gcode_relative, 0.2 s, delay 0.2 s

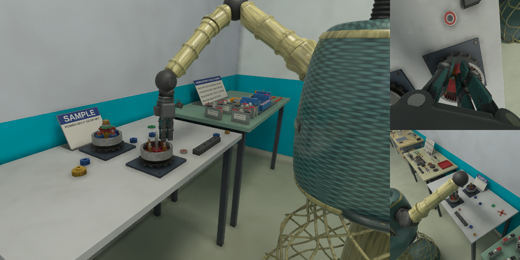R 667 -208 112, 0 1 -100, -56 83 0, 15. Base. Camera 385 744 483, 15 -93 -33, -98 -17 3

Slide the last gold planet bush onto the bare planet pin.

G91 G1 X-0.6 Y0.0 Z-4.1 A0.0 B0.0 C0.0 S0.0
